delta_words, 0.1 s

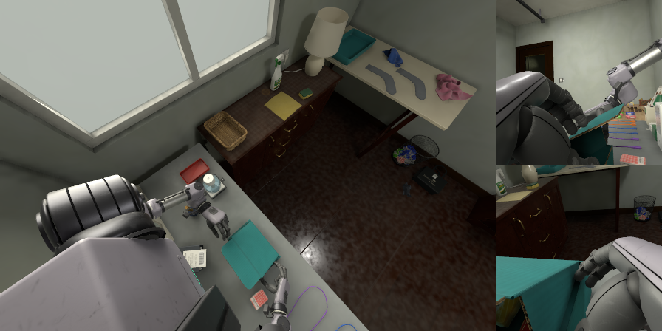R 102 917 -142, -44 74 51, 79 5 61, 78, tips 18 -2 124, 24 91 125, 5 93 125, -11 40 66, -27 38 60. L -125 829 11, 32 54 -77, -77 63 12, 36, tips 15 -21 124, 23 -72 125, 5 -72 126, -11 -40 66, -27 -38 59. Base. Camera 1011, 0 91 40, 100 0 0

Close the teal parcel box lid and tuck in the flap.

R left 3 down 10 near 1 tipnear 1 cw 1 close 15t494507500i500503499m500500500r500500500l500500500 L left 1 up 6 near 4 cw 7 tipright 6 close 1t500500500i500500500m500500500r500500500l500500499 B500500500
